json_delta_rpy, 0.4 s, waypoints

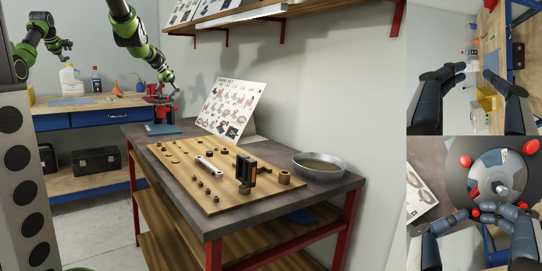R 719 -110 1010, 0 -1 -100, -42 91 -1, 17, tips 0 -17 129, 12 17 130, -12 16 130. L 610 414 1241, 90 33 -30, -29 -10 -95, 30, tips 0 24 145, 12 -23 146, -12 -23 146. Base. Camera -504 -705 1223, 91 29 -30, 31 -95 1

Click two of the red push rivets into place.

{"right": {"position": {"x": 0.0, "y": 0.3, "z": 6.9}, "thumb": {"thumb_x": 0.0, "thumb_y": -0.2, "thumb_z": 0.2}, "index": {"index_x": 0.0, "index_y": -0.1, "index_z": 0.3}, "middle": {"middle_x": 0.0, "middle_y": -0.1, "middle_z": 0.2}}, "left": {"position": {"x": 0.1, "y": 0.0, "z": 0.0}, "rotation": {"roll": 0.1, "pitch": 0.0, "yaw": 0.0}, "thumb": {"thumb_x": 0.0, "thumb_y": -0.4, "thumb_z": -0.1}, "index": {"index_x": 0.0, "index_y": -0.4, "index_z": 0.1}, "middle": {"middle_x": 0.0, "middle_y": -0.4, "middle_z": 0.1}}, "base": {"forward": -0.1, "left": -0.1, "turn_left": 0.0}}
